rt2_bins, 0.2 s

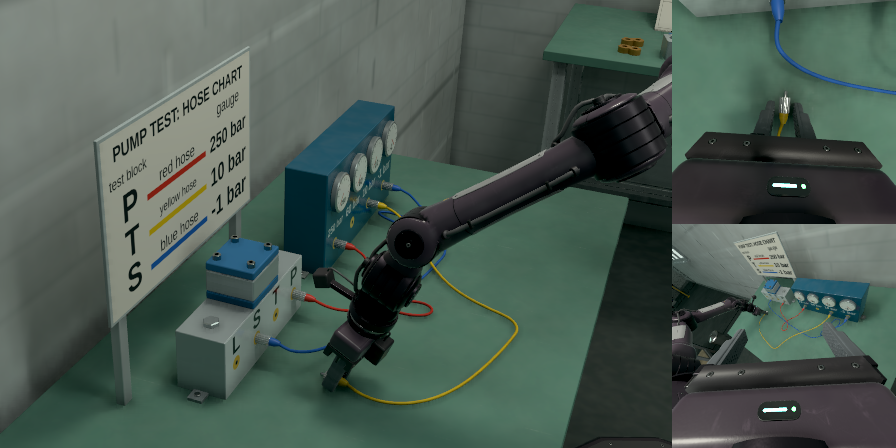R 361 -58 514, 44 75 -50, 66 -64 -38, 110. L 459 609 16, 37 -2 -93, -5 -100 0, 26. Base. Camera -76 1661 887, 41 -79 -46, -88 -48 4

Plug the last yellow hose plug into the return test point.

0 128 128 128 128 128 128 0 128 128 128 128 128 128 254 128 128 128
